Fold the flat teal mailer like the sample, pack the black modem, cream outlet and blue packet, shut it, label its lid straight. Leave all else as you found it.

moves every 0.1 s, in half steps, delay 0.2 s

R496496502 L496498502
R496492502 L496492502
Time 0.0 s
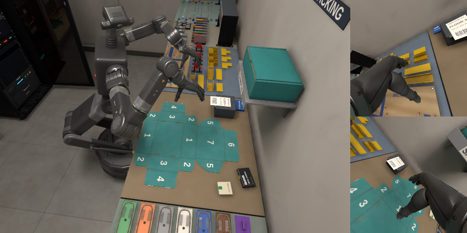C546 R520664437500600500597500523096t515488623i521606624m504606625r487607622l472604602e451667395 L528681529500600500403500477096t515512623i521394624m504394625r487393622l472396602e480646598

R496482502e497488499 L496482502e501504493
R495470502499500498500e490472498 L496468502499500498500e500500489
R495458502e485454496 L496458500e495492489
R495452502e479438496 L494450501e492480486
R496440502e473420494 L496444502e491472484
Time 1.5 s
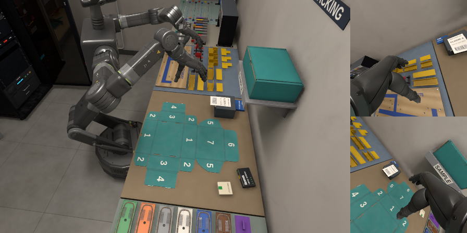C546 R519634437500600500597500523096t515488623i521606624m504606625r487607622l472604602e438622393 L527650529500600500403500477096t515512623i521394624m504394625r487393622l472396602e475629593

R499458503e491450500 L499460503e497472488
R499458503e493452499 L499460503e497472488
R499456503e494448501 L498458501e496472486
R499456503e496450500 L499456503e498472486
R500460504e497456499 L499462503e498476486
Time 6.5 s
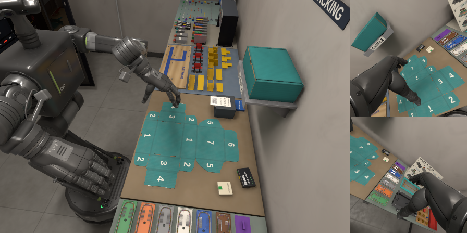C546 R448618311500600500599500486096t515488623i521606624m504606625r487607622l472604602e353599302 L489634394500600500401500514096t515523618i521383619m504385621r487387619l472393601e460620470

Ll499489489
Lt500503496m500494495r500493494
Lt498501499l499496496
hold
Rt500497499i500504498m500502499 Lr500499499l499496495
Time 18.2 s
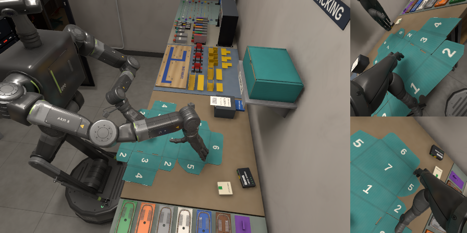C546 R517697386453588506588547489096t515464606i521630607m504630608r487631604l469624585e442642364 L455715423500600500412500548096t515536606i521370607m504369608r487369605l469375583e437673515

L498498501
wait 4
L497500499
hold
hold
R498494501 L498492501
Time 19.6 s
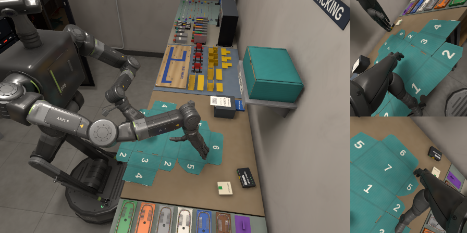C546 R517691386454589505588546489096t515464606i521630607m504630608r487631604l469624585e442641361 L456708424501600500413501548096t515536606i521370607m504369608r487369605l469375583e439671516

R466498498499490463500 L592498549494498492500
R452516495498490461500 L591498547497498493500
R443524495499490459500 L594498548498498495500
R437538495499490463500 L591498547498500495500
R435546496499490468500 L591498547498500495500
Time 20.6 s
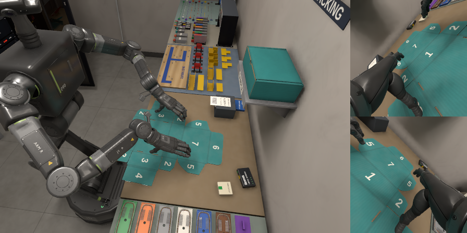C546 R496704383510600500599490502096t515464606i521630607m504630608r487631604l469624585e409664327 L502707448511599494412512546096t515536606i521370607m504369608r487369605l469375583e441656533

hold
hold
hold
hold
hold
R497524499 L496522500
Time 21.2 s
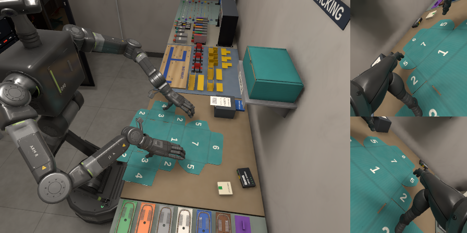C546 R493707383514599501599486504096t515464606i521630607m504630608r487631604l469624585e406665326 L509707451512599494412514546096t515536606i521370607m504369608r487369605l469375583e441655533

R495546498 L496546500
R493548499 L496548500
R498530501 L497530499
R498522501 L497522499
R496516502 L496518502
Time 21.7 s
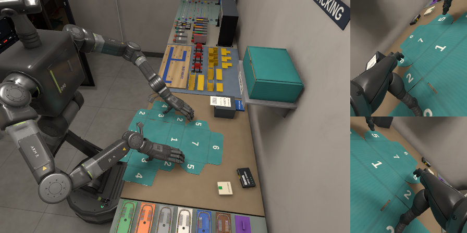C546 R493716383514599501599486504096t515464606i521630607m504630608r487631604l469624585e404668327 L508715451512599494412514546096t515536606i521370607m504369608r487369605l469375583e439659532

R493510503499498498500 L485508506500498500500
R488502507500494500500 L473502512500494500500
R483502512500490500500 L461500515499490498500
R481502513499488498500e495494489 L457500517499488498500
R481502513499490498500 L457500517500490500500e479504522
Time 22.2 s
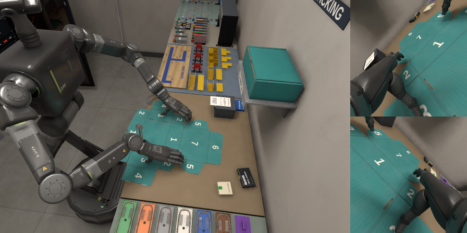C546 R491718384513599501599487508096t515463606i521630607m504630608r487631604l469624585e403669327 L504718453513599494411514543096t515536606i521370607m504369608r487369605l469375583e436661534

R483502510500492500500 L463500514500492500500
L478500510
R495498502501498497500 L491498504
R496482502 L496482502
R500464500 L493466499
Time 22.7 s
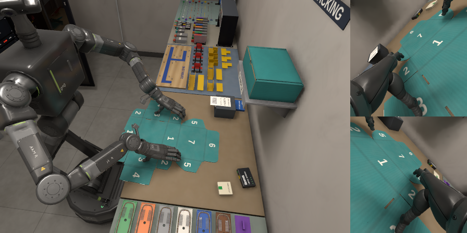C546 R489718386513599502598487513096t515463606i521630607m504630608r487631604l469624585e403668326 L497718455513599495408514537096t515536606i521370607m504369608r487369605l469375583e433662537

R517446499 L471456489500500500500
R537442495499502503500 L446460478
R554444494500508520500 L426474461502504504500
R565452493499516538500 L415492446502506505500e507518475
R569456498500518548500 L411500437503506507500e512524462
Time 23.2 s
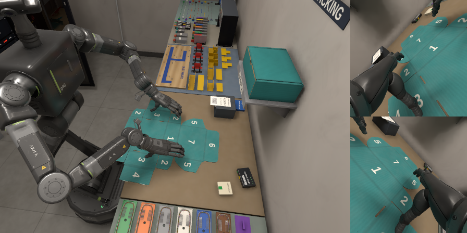C546 R495707385509600501599491511096t515464606i521630607m504630608r487631604l469624585e410663327 L487709451512599495408513538096t515536606i521370607m504369608r487369605l469375583e433662538

R570462500500518550500 L413502431503506507500
R564468502501518546500 L418502433503506507500
R558476503499518542500 L422504436503506507500
R550484504498516536500 L425504435505508507500
R541492504499514531500 L427508434505510507500
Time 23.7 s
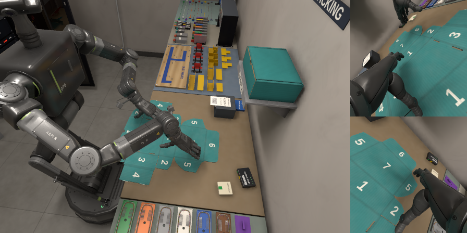C546 R511698386468595503594533496096t515464606i521630607m504630608r487631604l469624585e434649348 L466710434506600497410506543096t515536606i521370607m504369608r487369605l469375583e435670526

R524498500498510521500 L441514445503508507500e506522445
R508498499 L467524471502506505500
L489522490502504504500
L494512496
hold
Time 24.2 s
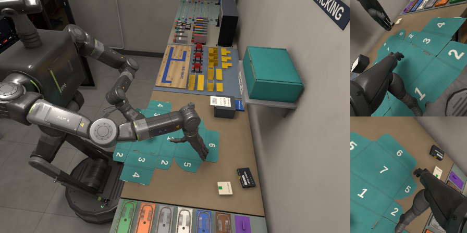C546 R517697387453588505588547489096t515464606i521630607m504630608r487631604l469624585e442641363 L455715423500600500413500549096t515536606i521370607m504369608r487369605l469375583e436675515

R497500499500500500500
hold
hold
R498468501 L501464502499498498500
R497444499501500497500 L508436508498498496500
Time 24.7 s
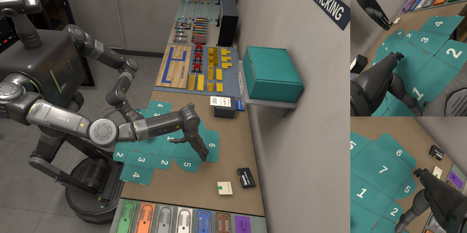C546 R517697386453588505588547489096t515464606i521630607m504630608r487631604l469624585e442641363 L454715423500600500413500549096t515536606i521370607m504369608r487369605l469375583e436675515

R491448500500496485500 L535446524497498493500
R482474499499492472500 L564478542496496491500
R467496499499490463500e450542406 L582496551496496491500e501466561
R451508498499488459500 L585498554495496493500
R436522498499488459500 L588498555496498495500
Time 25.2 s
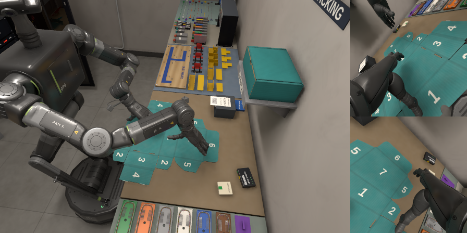C546 R514689386469595503595531493096t515464606i521630607m504630608r487631604l469624585e437645349 L466707431506600497412506546096t515536606i521370607m504369608r487369605l469375583e437669522

R425536498500488461500 L591498558498498495500
R419548499499488463500 L597498562497498493500
R419556501499488468500 L597500562497498493500
R430556500501490473500 L591500558498498495500e503470527
R445550500500492480500 L576498549498498496500
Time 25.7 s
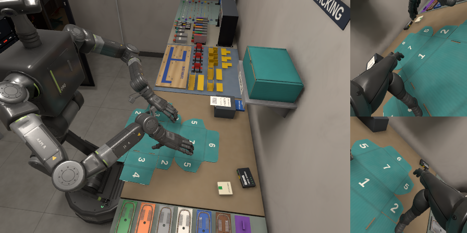C546 R497699385504600500600496503096t515464606i521630607m504630608r487631604l469624585e415658328 L491707446511599495411512545096t515536606i521370607m504369608r487369605l469375583e436661534

R462536499501496487500 L555498535
L525498517
R494502501
R498498501
hold
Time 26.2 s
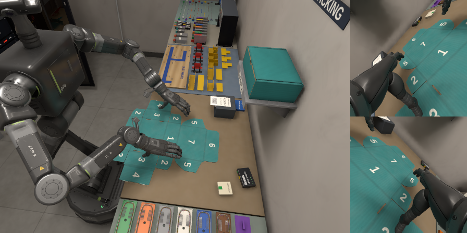C546 R490707385514599501599486506096t515464606i521630607m504630608r487631604l469624585e405663324 L503707453512599494411513544096t515536606i521370607m504369608r487369605l469375583e437657536

L497498499
hold
hold
L497498499
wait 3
R496522500 L497524499
R495546498 L497546497
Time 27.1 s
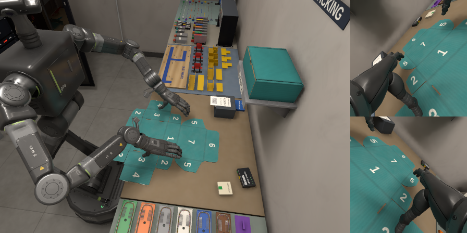C546 R490707385514599501599486506096t515464606i521630607m504630608r487631604l469624585e405663324 L502707453512599494411514544096t515536606i521370607m504369608r487369605l469375583e437657536

R494546501e492512506 L495546498
R497530499 L498530501
R498520501499500498500 L498520501
R497518499 L496518502
R497510503500498500500 L491510504499498498500
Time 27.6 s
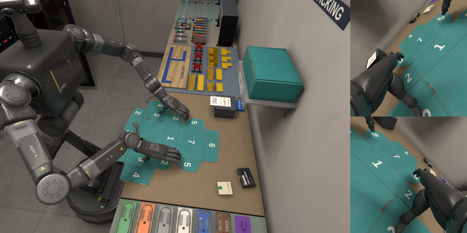C546 R489717385514599501599486506096t515464606i521630607m504630608r487631604l469624585e403666325 L502717453512599494411513544096t515536606i521370607m504369608r487369605l469375583e435661534

R497502503500494500500 L485502506499494498500
R496502506500492500500 L480500509500492500500
R496502506499492498500 L478500510500492500500
R496500506499494498500 L479500512500492500500
R495500504499494498500 L482500508499494498500
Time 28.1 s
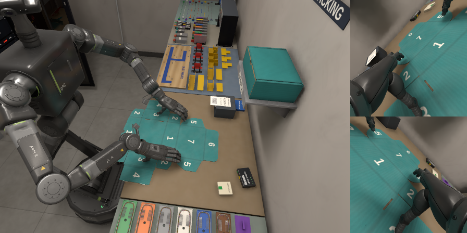C546 R489718386513599501598487511096t515463606i521630607m504630608r487631604l469624585e404666325 L499718454512599495409514540096t515536606i521370607m504369608r487369605l469375583e433663536

L489500505
R496498502 L495498502
R498482501t500501501 L496482502
R502464499 L493466499500500500500
R518448496 L472456491e506486508
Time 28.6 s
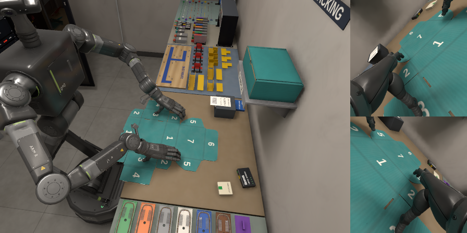C546 R489717386513599501598487514096t515464606i521630607m504630608r487631604l469624585e404665325 L497717455513599495408514537096t515536606i521370607m504369608r487369605l469375583e432663537

R535442495501502502500 L445460479501500502500e504492505
R554444494500508520500 L424474461502504504500
R566450495501516537500 L415490446502506505500
R572454499501520548500 L411502437503506507500
R568462501500518548500 L414502433503506507500
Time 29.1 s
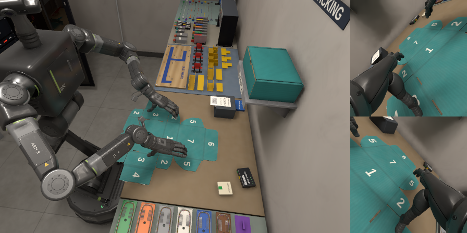C546 R499704385501600501600499508096t515464607i521630607m504630608r487631604l469624585e416658329 L483709448511599495409511539096t515536606i521370607m504369608r487369605l469375583e433664536

R563470503499518547500 L421502434503506507500
R556478504499518542500 L423502435504506505500e512528442
R547486503498516536500 L426504437504508505500
R542490501500512530500 L424508433504508509500
R527496501500508520500 L441516445504508509500
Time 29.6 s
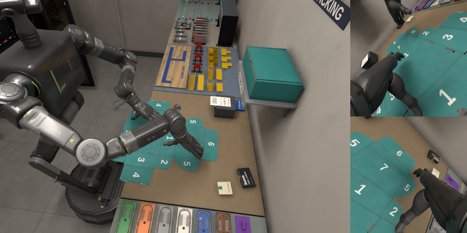C546 R513697386462592504592539493096t515464607i521630607m504630608r487631604l469624585e438645352 L463711431505600498411506544096t515536606i521370607m504369608r487369605l469375583e435672522

L467524469502506505500
R498500496498502501500 L486522489502504504500
L495510498
hold
hold
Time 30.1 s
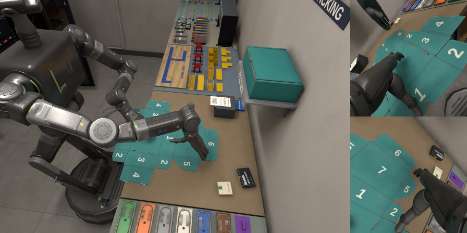C546 R516697386453588506588547490096t515464607i521630607m504630608r487631604l469624585e442640363 L454715423500600500413500548096t515536606i521370607m504369608r487369605l469375583e434677514

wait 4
L500498500
hold
hold
L498498501
hold
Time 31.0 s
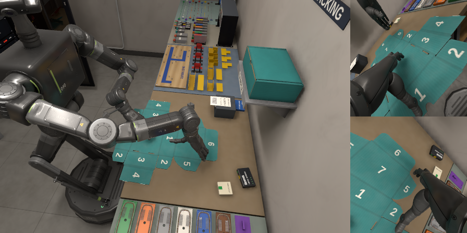C546 R516697386453588505588547489096t515464607i521630607m504630608r487631604l469624585e442641363 L455715423500600500412500548096t515536606i521370607m504369608r487369605l469375583e434676514

L499494507
L503480527
L514468551499498498500
L536474567498498495500e500464570
L558484571497496493500
L574492563498496495500
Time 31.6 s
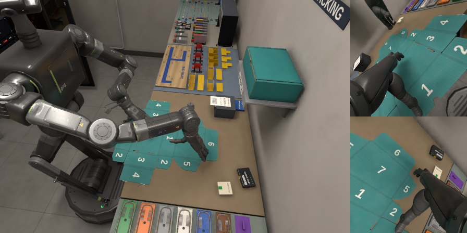C546 R516697386454588505588547489096t515464607i521630607m504630608r487631604l469624585e442641363 L458711432502600499412502548096t515536606i521370607m504369608r487369605l469375583e434672523

L583494555498496495500
L588494546498498495500
L590494541498498495500
L591496538498496495500e508470518
L591496537495496493500
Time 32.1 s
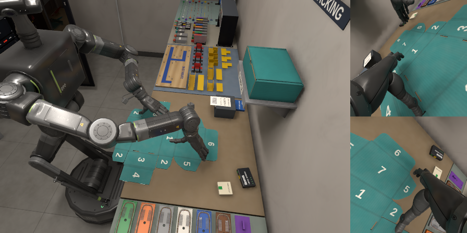C546 R517697386454588505588547489096t515464607i521630607m504630608r487631604l469624585e442641363 L480710446506600497411507545096t515536606i521370607m504369608r487369605l469375583e433664535

L590498535496496491500
L580502528496494491500
L547518517
L515534504498498496500
L497536499
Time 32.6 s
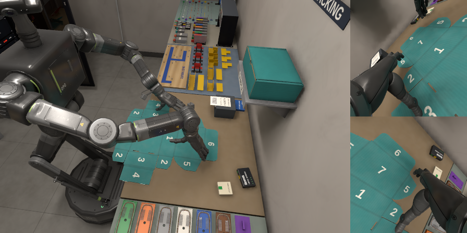C546 R517697387453588505588547489096t515464607i521630607m504630608r487631604l469624585e442641363 L501711454512599494410513541096t515536606i521370607m504369608r487369605l469375583e435660536

L497526497
L497518499
L497516499
hold
hold
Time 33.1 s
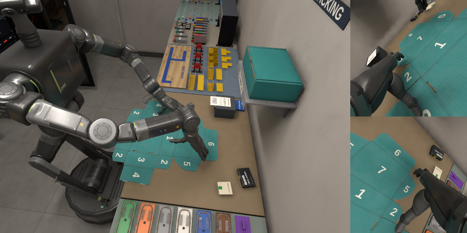C546 R516697386454588505588547489096t515464607i521630607m504630608r487631604l469624585e442641363 L501718454513599494410514541096t515537606i521370607m504369608r487369605l469375583e433663535

hold
L498506501t499499501
L496508502
L493508503499498498500
L487508506499496498500
L484506507499496498500
L482506508498496496500
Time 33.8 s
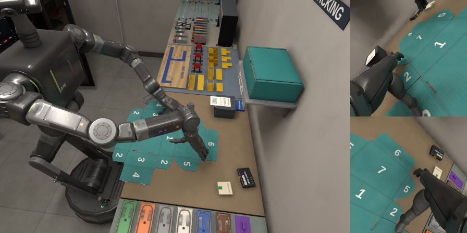C546 R516697386454588505588547489096t515464607i521630607m504630608r487631604l469624585e442641363 L501718454511599495409513541096t515537606i521370607m504369608r487369605l469375583e433663535

L484506507498496496500
L487506506498496496500t501499501
L491508504t501499502
L492504501t502499502
L492490501e501494506
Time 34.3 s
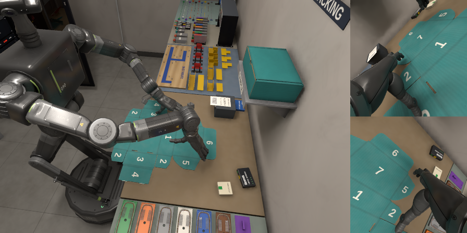C546 R516697386454588505588547489096t515464607i521630607m504630608r487631604l469624585e442641363 L498718455512599495408513538096t514537606i521370607m504369608r487369605l469375583e432664536

L490472498
L472460486
L449458468502502499500t500500499
L428476451503504503500
L417490436502506505500t499501499
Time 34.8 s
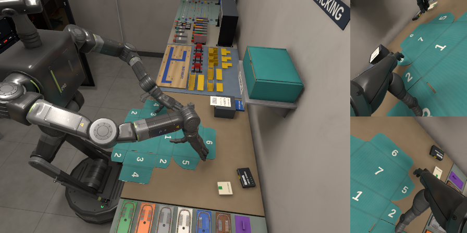C546 R517697387453588505588547489096t515464607i521630607m504630608r487631604l469624585e442641362 L494713454513599494408514537096t516536607i521370607m504369608r487369605l469375583e432663537

L414500433503506507500
L413500431503506507500e509528452
L413502431502508505500e511528447
L415502431503508507500e509532441
L415506431504508509500e505534432
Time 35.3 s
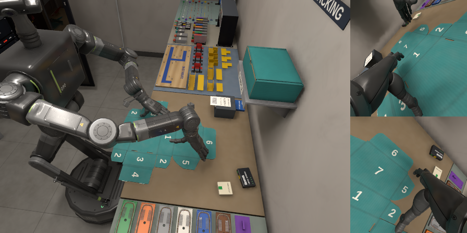C546 R516697386454588505588547489096t515464607i521630607m504630608r487631604l469624585e442641363 L473711438507600496410508542096t515537606i521370607m504369608r487369605l469375583e434670527

L421510434506508508500e503530433
L447520455505508507500
L475526478502506505500
L494520496
hold
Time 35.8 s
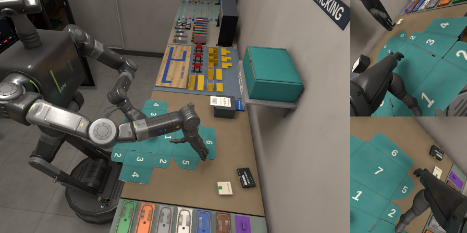C546 R516697386454588505588547489096t515464607i521630607m504630608r487631604l469624585e442641363 L456715423501600500413501549096t515537606i521370607m504369608r487369605l469375583e434677514

hold
L498498501
hold
L496504502500500496500
L493518505499502487500
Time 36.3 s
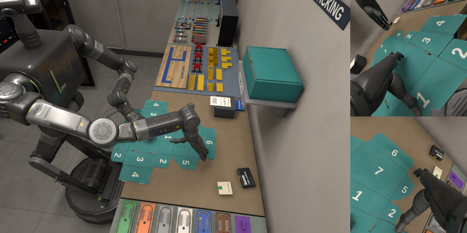C546 R516697386454588505588547489096t515464607i521630607m504630608r487631604l469624585e442641363 L455717423500600500413500549096t515537606i521370607m504369608r487369605l469375583e434677514

L492522506496504482500
L493514505497502479500
L497508503498500475500
L498506501495500469500
L498508501494500467500t499499500
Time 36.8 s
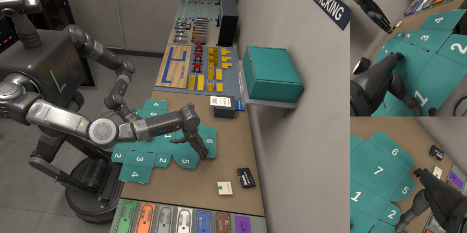C546 R516697386454588505588547489096t515464607i521630607m504630608r487631604l469624585e442641363 L455721424515599498415514550096t515537606i521370607m504369608r487369605l469375583e429680516

L498506501494500467500e481512506
L498506501496500476500
Lt500499501
L500502500500500496500m500501501
hold
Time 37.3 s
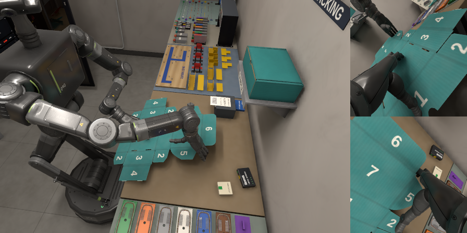C546 R516697386454588505588547489096t515464607i521630607m504630608r487631604l469624585e442641363 L456722424537593495420534549096t515537605i521370607m504369608r487369605l469375583e425683518

hold
R489484496500504500500 Lt500499501
R479474492500506500500
R475478493t500499499
R476492500 Lm501502501
